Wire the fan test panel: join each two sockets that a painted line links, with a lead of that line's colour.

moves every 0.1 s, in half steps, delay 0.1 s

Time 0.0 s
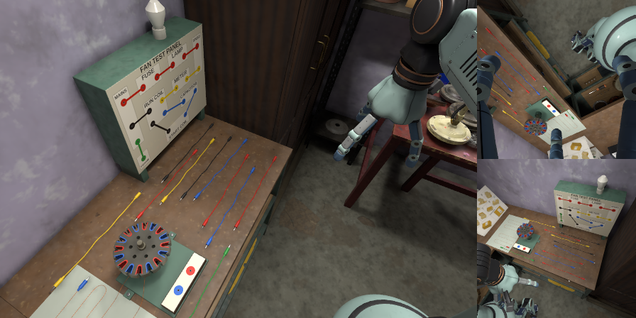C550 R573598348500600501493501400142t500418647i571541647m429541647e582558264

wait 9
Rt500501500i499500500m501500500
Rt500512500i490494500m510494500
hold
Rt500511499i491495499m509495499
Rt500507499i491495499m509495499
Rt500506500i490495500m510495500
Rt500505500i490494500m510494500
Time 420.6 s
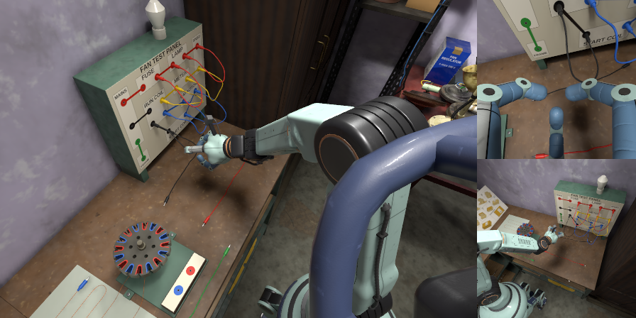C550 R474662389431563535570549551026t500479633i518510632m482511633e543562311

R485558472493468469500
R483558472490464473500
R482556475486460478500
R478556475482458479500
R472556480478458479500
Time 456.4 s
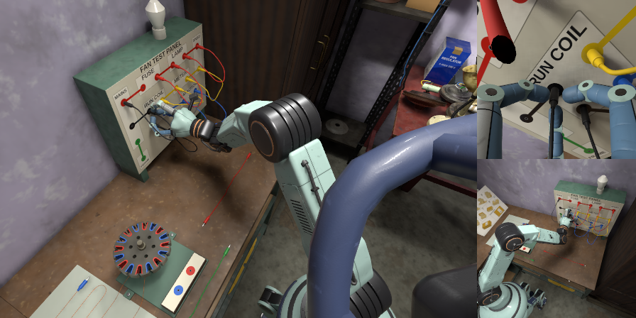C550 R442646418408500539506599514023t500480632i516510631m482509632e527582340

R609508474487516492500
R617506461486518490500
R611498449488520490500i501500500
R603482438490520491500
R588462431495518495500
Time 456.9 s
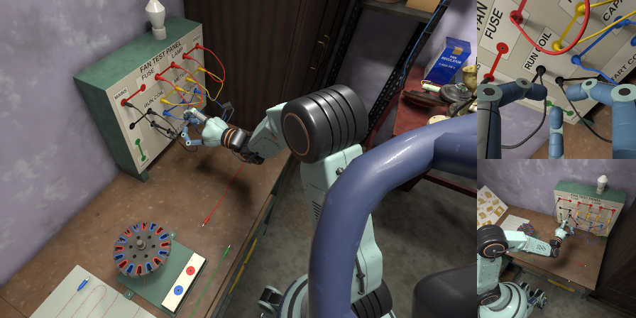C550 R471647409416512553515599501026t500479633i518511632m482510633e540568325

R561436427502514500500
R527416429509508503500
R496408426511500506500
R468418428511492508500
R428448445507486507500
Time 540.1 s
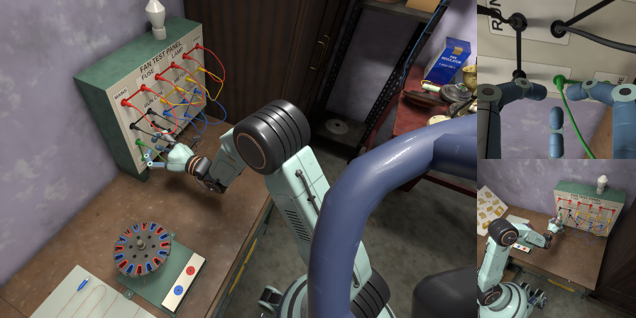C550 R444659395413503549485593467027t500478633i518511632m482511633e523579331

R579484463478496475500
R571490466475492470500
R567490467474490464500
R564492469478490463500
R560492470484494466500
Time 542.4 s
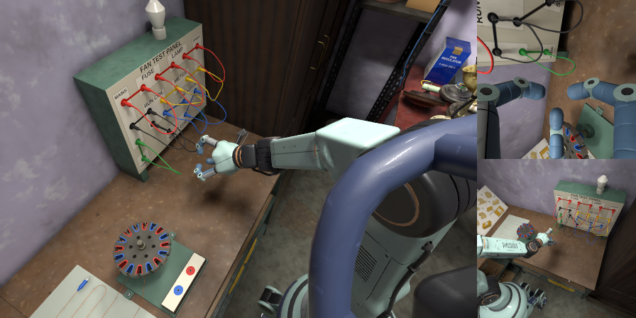C550 R480653377427557537532577444044t500470635i526515636m474515636e552558297

Rt500468512i533519511m470517510
Rt500462507i535520503m465520503
Rt500470501i526515500
Rt500479499m484509499
hold
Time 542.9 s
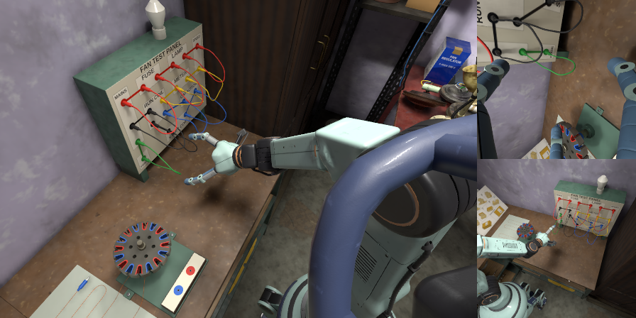C550 R480653377427557537532577444142t500422647i570541647m430540647e552558297

hold
hold
hold
hold
hold
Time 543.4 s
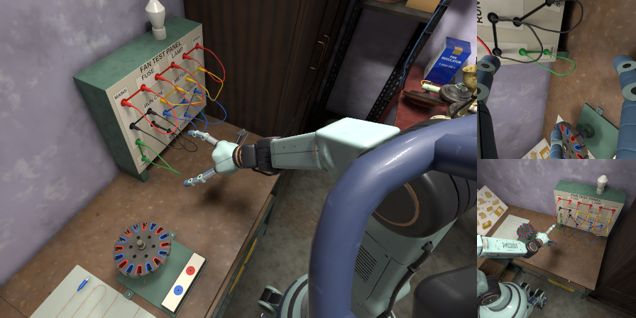C550 R480653377427557537532577444142t500418647i571541647m429541647e552558297

hold
hold
hold
hold
hold
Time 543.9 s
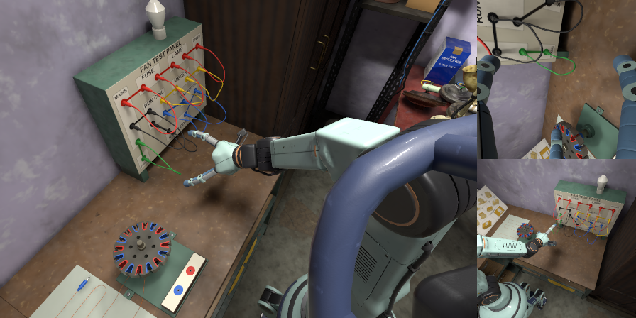C550 R480653377427557537532577444142t500418647i571541647m429541647e552558297

done
